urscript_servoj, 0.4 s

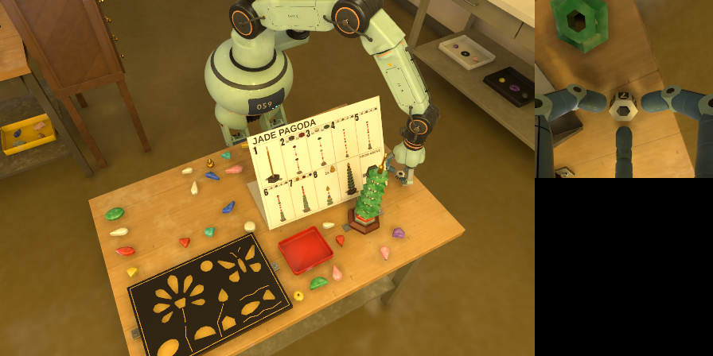R joints -25 57 76 -5 39 -5, 518 262 13, 1 0 -100, 82 57 1, 39, tips 0 -27 132, 24 14 132, -24 14 132. Torso joints 270. Base. Camera 1027 -472 1029, -55 26 -79, 45 89 -2
servoj([-0.4413, 0.9866, 1.3348, -0.0957, 0.6842, -0.0952])
rq_move(185)
set_thumb([0.000, -0.027, 0.132])
set_index([0.024, 0.014, 0.132])
set_middle([-0.024, 0.014, 0.132])
set_torso([0.270])
set_base([0.000, 0.000, 0.0000])

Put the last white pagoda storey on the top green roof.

servoj([-0.4406, 1.0015, 1.3288, -0.0967, 0.6744, -0.0944])
